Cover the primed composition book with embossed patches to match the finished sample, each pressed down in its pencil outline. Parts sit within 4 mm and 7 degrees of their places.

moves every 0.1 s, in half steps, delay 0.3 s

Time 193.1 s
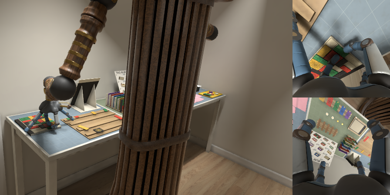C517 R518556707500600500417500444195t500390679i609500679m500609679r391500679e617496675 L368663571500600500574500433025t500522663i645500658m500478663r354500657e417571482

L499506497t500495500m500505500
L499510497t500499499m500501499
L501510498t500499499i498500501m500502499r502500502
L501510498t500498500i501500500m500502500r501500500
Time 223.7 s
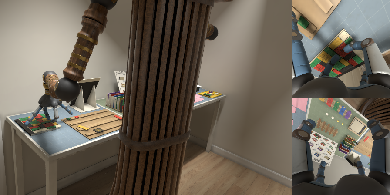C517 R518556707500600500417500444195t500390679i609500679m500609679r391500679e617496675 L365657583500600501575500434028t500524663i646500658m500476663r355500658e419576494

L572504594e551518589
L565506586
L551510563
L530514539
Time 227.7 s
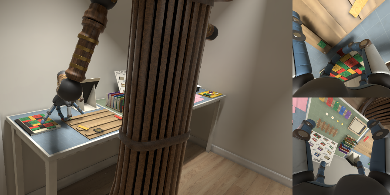C517 R518556706500600500417500444195t500390679i609500679m500609679r391500679e617496675 L379657589500600501575501434018t500519663i640500663m500481663r360500663e420577495

hold
hold
hold
L499508497
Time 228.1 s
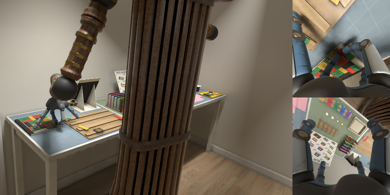C517 R518556707500600500417500444195t500390679i609500679m500609679r391500679e617496675 L375660579500600500574500433018t500519663i640500663m500481663r360500663e418573485

L499516497
L499516497
L501510498m500502499
L501504498t500499500m500501500
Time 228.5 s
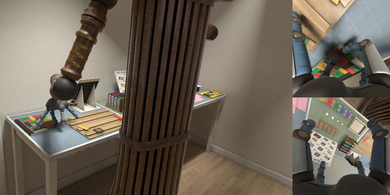C517 R518556707500600500417500444195t500390679i609500679m500609679r391500679e617496675 L375661579500600500574500433018t500519663i640500663m500481663r360500663e418573486

Lt500501500m500499500
Lt500502500m500498500
Lt500503500m500497500
Lt500503500i503500498r497500498
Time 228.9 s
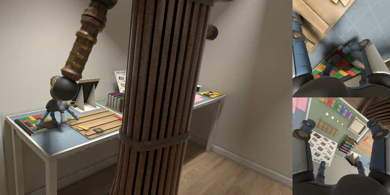C517 R518556707500600500417500444195t500390679i609500679m500609679r391500679e617496675 L375663579500600500574500433018t500519663i640500663m500481663r360500663e418573486

Li504500496m500498500r496500496
Li504500496r495500496
Li505500496
Li505500496r497500498
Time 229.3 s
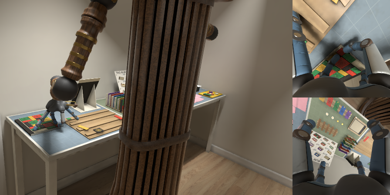C517 R518556707500600500417500444195t500390679i609500679m500609679r391500679e617496675 L375663579500600500574500433024t500522663i642500662m500479663r359500662e418573486

hold
Li504500496
Li502500498
Lt500497500m500503500
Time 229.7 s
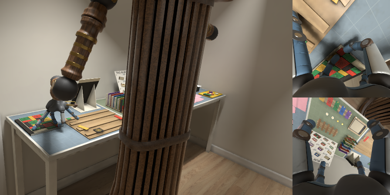C517 R518556707500600500417500444195t500390679i609500679m500609679r391500679e617496675 L375663579500600500574500433025t500522663i643500660m500478663r355500658e418573486

L499496497t500495500m500505500
L499492497t500495500
Lt500495500m500505500
Lt500495500m500505500
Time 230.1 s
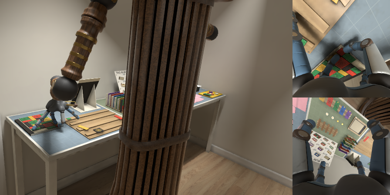C517 R518556707500600500417500444195t500390679i609500679m500609679r391500679e617496675 L375663579500600500574500433023t500521663i646500658m500479663r354500658e418573486

L501506498t500495500m500505500
L501510498t500499499i499500501m500501499r501500501
L501510498t500499499i498500502m500501499r502500501
L498510499t500499499i499500500m500501499r501500500
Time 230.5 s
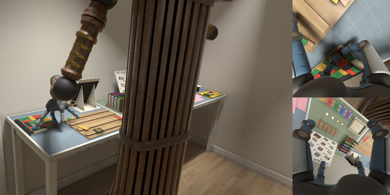C517 R518556707500600500417500444195t500390679i609500679m500609679r391500679e617496675 L375662579500600500574500433010t500514663i646500658m500485663r354500658e418573486

Li499500501r501500501
Li499500501r501500501
Li498500502
Li498500502
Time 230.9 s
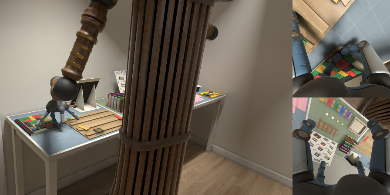C517 R518556707500600500417500444195t500390679i609500679m500609679r391500679e617496675 L375664579500600500574500433005t500512661i644500659m500487661r356500659e418573487

hold
hold
L511488497t500502502m500499502
L523474497500494500500t500506502i501500499m500494502r499500499
L540470499500472500500t500511501i503500497m500490501r497500497e521502489
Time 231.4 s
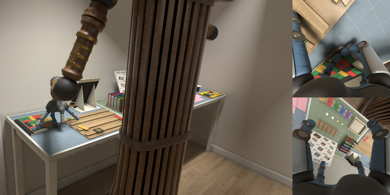C517 R518556707500600500417500444195t500390679i609500679m500609679r391500679e616496675 L374664579500600500574500433004t500511661i643500660m500488661r358500661e418573487

L554472500500450500500t500511500m500489500r496500497e537506492
L551480500500438500500i504500496e547510500
L544488501501434498500e545512506
L538492502501434498500i505500496e544512508
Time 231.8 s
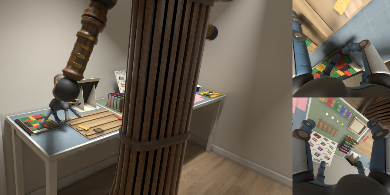C517 R518556707500600500417500444195t500390679i609500679m500609679r391500679e617496675 L381659579500600500583500445019t500519663i643500661m500481662r356500659e421573484

L533494499498434499500i503500497e540510510
L533496499498432499500i503500497e537508508
L533498499501432498500i501500499e535506507
L533498499501434498500e534506506
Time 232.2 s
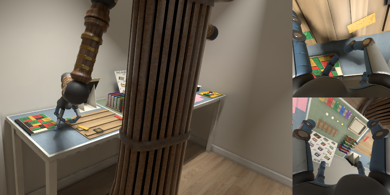C517 R518556707500600500417500444195t500390679i609500679m500609679r391500679e617496675 L391656580500600501600500492029t500524663i645500659m500476662r353500657e431575484

L533496499500434500500e534506506
L535498500500432500500e532504505
L539500500501434498500e530502504
L548502501499436497500e529500501
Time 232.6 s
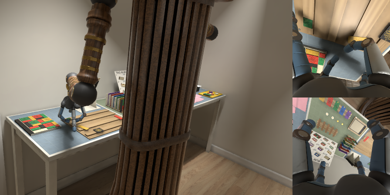C517 R518556707500600500417500444195t500390679i609500679m500609679r391500679e616496675 L398656580500600501590500543029t500524663i646500657m500476663r354500657e439576484

L554506500498442499500e527500498
L549512499500464500500
L539516498500486500500
L522512499
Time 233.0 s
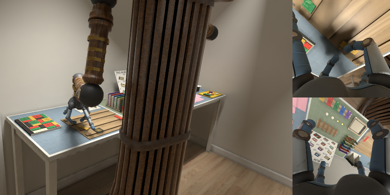C517 R518556707500600500417500444195t500390679i609500679m500609679r391500679e616496675 L408656581500600500557500582029t500524663i646500657m500476663r354500657e446577484

L505504499
hold
hold
L501512498
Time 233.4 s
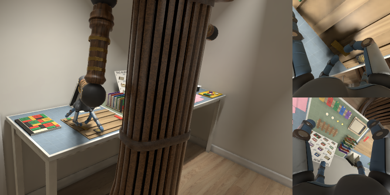C517 R518556707500600500417500444195t500390679i609500679m500609679r391500679e616496675 L415659581499600500547500588029t500524663i646500657m500476663r354500657e449576483

L501526498
L499524497
L499514497
L499506497
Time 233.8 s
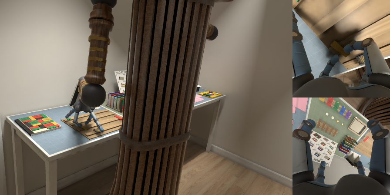C517 R518556707500600500417500444195t500390679i609500679m500609679r391500679e616496675 L415661581500600500548500588029t500524663i646500657m500476663r354500657e449576483

hold
hold
Lt500498500m500502500
Lt500492500m500508500
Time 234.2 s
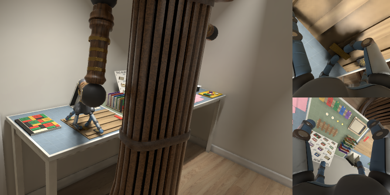C517 R518556707500600500417500444195t500390679i609500679m500609679r391500679e616496675 L415664581500600500548500588029t500524663i646500657m500476663r354500657e449577484

Lt500499500m500501500r501500500
Lt500499499i497500503m500502499r502500502
Lt500497500i499500500m500503500r500500499
hold
Li501500499m500504501r497500497
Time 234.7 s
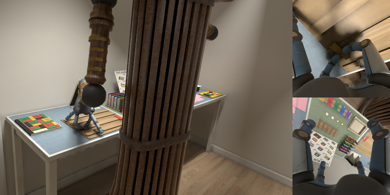C517 R518556707500600500417500444195t500390679i609500679m500609679r391500679e616496675 L415664581500600500548500588022t500520663i646500657m500479663r356500659e449577484

Lt500500499i503500497m500501499
Lt500500499i503500497m500502498r497500497
Li501500499r498500498
Lt500498499i501500499r499500499
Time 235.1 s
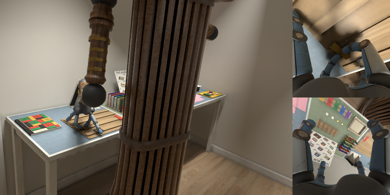C517 R518556707500600500417500444195t500390679i609500679m500609679r391500679e616496675 L415664581500600500548500588018t500518663i642500661m500481664r358500662e449577484

hold
Li502500498r498500498
L498498496
L488486493
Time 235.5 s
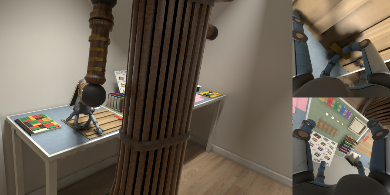C517 R518556707500600500417500444195t500390679i609500679m500609679r391500679e616496675 L415664581500600500548500588018t500518663i640500663m500481663r360500663e449577484

L472474488500504500500
L445472479500526500500e483498494
L422478470500548500500e470496491
L422484470501560498500e466496491
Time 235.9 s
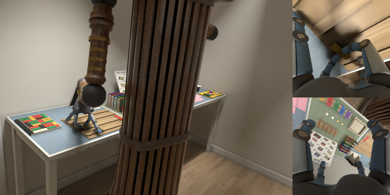C517 R518556707500600500417500444195t500390679i609500679m500609679r391500679e616496675 L413662580500600500548500588018t500518663i638500664m500481663r362500665e449576484

L433490472500566500500e464494490
L443496475500570500500e461494488
L446498477500570500500e458492489
L448498478501570503500e456490488
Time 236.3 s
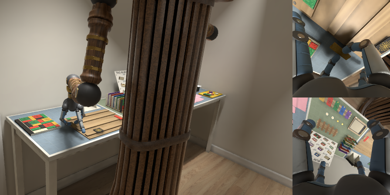C517 R518556707500600500417500444195t500390679i609500679m500609679r391500679e616496675 L398657575501600500577499564018t500518663i638500664m500481663r362500665e444576482

L450498479501570503500e454486484
L450498479502570501500e448484482
L448500478500570500500e443482482
L444502476500570500500e439478482
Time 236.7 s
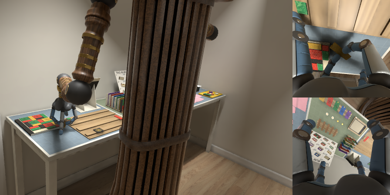C517 R518556707500600500417500444195t500390679i609500679m500609679r391500679e616496675 L386657570500600500599500514018t500518663i638500664m500481663r362500665e434573478

L437502474502568501500e432472480
L425506469502562501500e430468481
L417508467502554501500e433468488
L431510470502532501500e454478496
